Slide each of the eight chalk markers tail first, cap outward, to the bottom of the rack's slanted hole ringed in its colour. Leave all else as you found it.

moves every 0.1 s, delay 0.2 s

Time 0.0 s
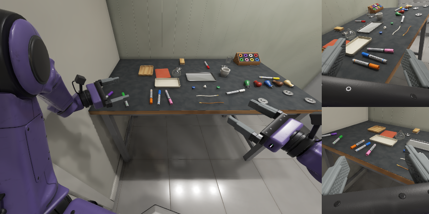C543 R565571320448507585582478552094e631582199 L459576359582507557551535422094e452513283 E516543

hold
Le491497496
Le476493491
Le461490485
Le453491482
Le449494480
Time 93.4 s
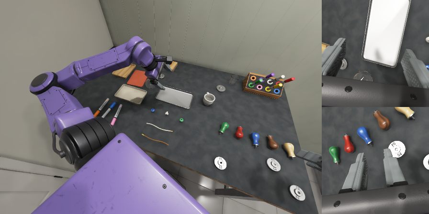C555 R619605272515583554574527438030e613565159 L508605366550583524467544417094e404579326 E540555

L502502502 B500500518
B500500526
L497499498 B499500534
B499500541
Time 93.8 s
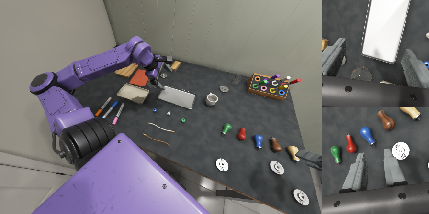C555 R619606272514583553574527438030e611565157 L507606366550584523467543416094e403578325 E540555

R500501502 B499500548
L499500501 B499500555
B498500561
R499499500 B498500567
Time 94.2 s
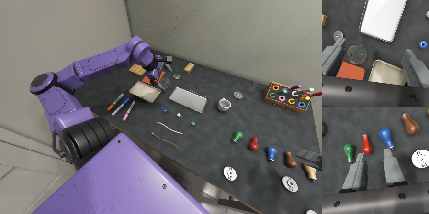C555 R619606272514583553574527438030e610564156 L507606366550583523467544416094e405579326 E540555

B498500572
B498500576
R500500501 L500500500 B498500580
B497500583
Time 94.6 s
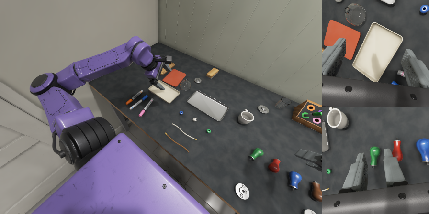C555 R619606272515583553574527438030e610564156 L507606366550583523467544416094e406579327 E540555

R499499500500499500500 B497500585
B497500587
B498500588
L500500500 B498500588
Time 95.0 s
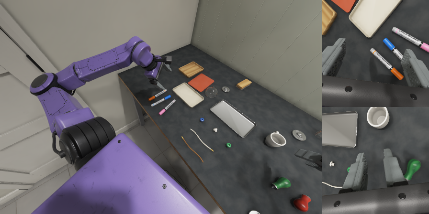C555 R619606272514583553574526438030e612564159 L507606366550583523467543416094e403579324 E540555

B498500586
R500500500 B497500585
B497500583
B498500580
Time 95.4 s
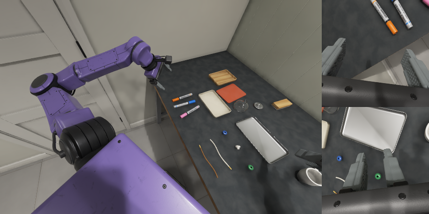C555 R619606272514583553575527439030e610564155 L507606366550583523467543416094e406579327 E540555

B498500576
L501500500 B498500572
B498500567
B498500561
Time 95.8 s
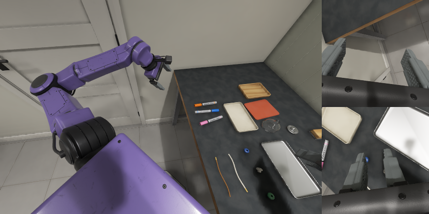C555 R619606272514583553575526439030e610564156 L507606366550583523467544416094e405579327 E540555

R500500499 B498500554
B499500547
L501500500 B499500540
L502500500 B499500533
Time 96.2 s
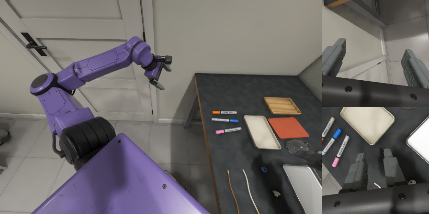C555 R619606272514583553575526439030e611564157 L507606366550583523467544416094e405579326 E540555

R501500499500501500500 B499500525
B499500517
R501500498 L501500499 B500500508
hold
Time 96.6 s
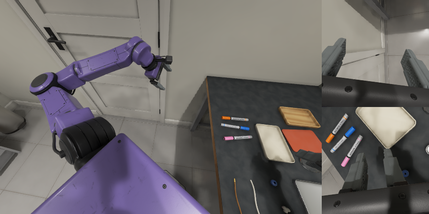C555 R619606272514583553574526439030e612564158 L507606366550583523467544416094e404579325 E540555

hold
R500500500
hold
hold
